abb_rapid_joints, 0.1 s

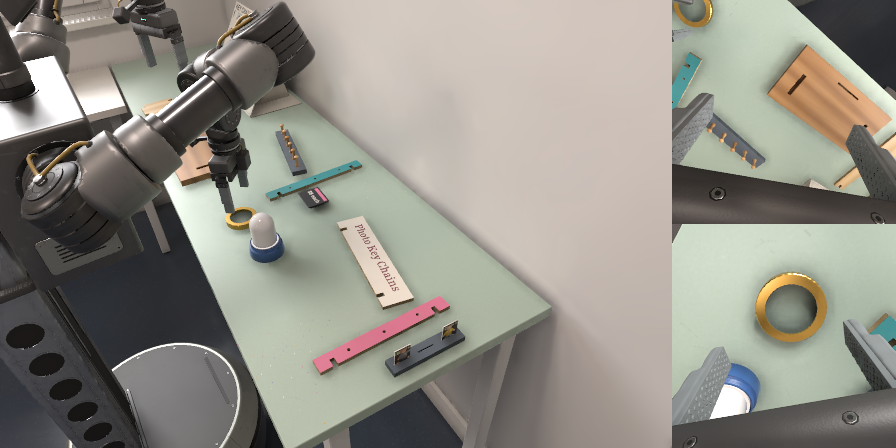R joints 112 -1 -108 121 -63 10 -107, 368 -14 84, 0 0 -100, 66 75 0, 94. L joints 149 33 -102 130 -72 51 -148, 340 201 335, 0 1 -100, -36 93 1, 110. Torso joints 626. Camera 116 -918 710, 38 68 -63, 84 -53 -6
T_ROB_R: MoveAbsJ [112.3,-0.9,-107.7,121.5,-63.0,10.2,-107.3], vmax, fine, tool0;
T_ROB_R: g_MoveTo 93.8;
T_ROB_L: MoveAbsJ [149.1,32.9,-101.9,130.4,-72.0,51.0,-148.2], vmax, fine, tool0;
T_ROB_L: g_MoveTo 110.0;
Set_torso [626.2];

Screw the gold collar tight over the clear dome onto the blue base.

T_ROB_R: MoveAbsJ [108.0,-3.7,-110.9,118.6,-62.2,5.9,-114.7], vmax, fine, tool0;
T_ROB_L: MoveAbsJ [149.1,32.9,-101.8,130.5,-71.9,51.0,-148.1], vmax, fine, tool0;
